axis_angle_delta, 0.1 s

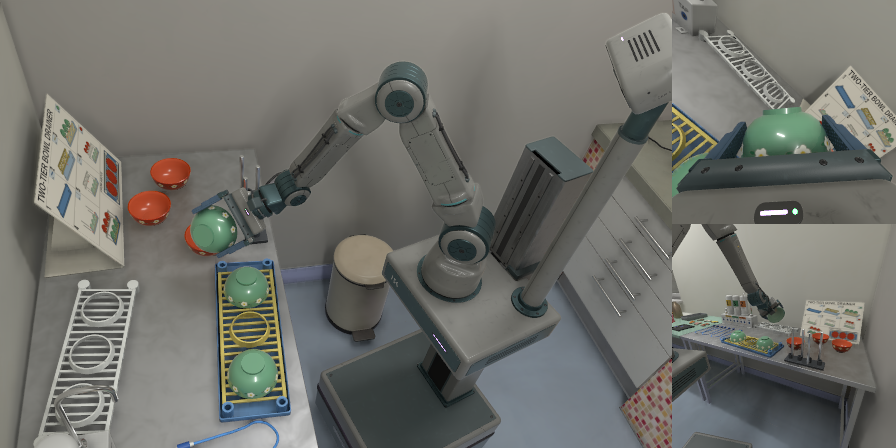R 573 -302 1027, 86 -16 -48, 20 -76 61, 108. Base. Camera 845 584 2047, -40 -56 -72, -87 47 11

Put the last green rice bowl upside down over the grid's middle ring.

position: 0.9 5.0 -2.4; rotation: 0.82 -0.17 -0.54 13.8; gripper: 9.8
base: 0.0 0.0 0.0
